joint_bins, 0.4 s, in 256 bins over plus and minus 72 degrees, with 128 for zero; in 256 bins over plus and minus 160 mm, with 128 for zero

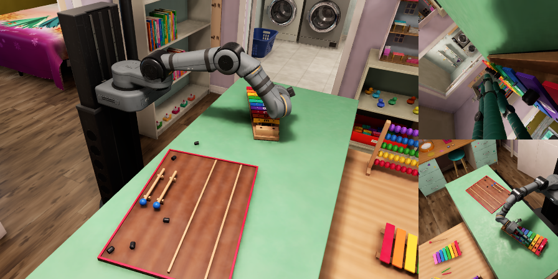R joints 4 -10 68 68 38 105 -81, 591 314 80, -30 92 -26, 9 -25 -97, 20. Torso joints 700. Base. Camera 877 -885 665, -36 73 -58, 89 46 2

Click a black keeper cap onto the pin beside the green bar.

128 128 130 127 128 127 128 1 128 128 128 128
